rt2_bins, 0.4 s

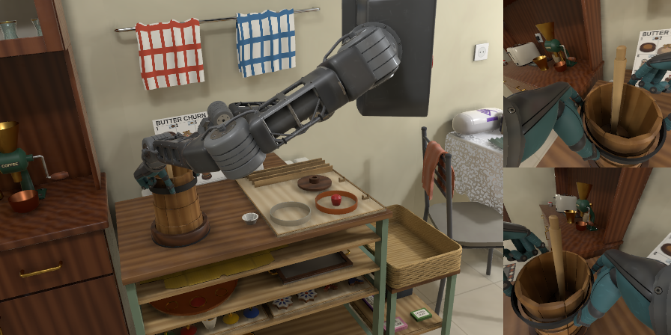R 645 5 198, 5 42 -90, 99 -14 -1, 59, tips 10 -2 124, 11 98 124, 6 44 71, -10 41 63. L 665 130 197, -5 -40 -92, -99 13 0, 59, tips 8 4 123, 12 -97 124, 6 -43 70, -10 -40 63. Base. Camera -45 1188 749, 33 -86 -38, -94 -32 -8

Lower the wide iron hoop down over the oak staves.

0 128 128 85 128 128 128 140 128 128 128 128 128 128 128 128 128 128 128 128 128 128 86 128 128 128 138 128 128 128 128 128 128 128 128 128 128 128 128 128 128 128
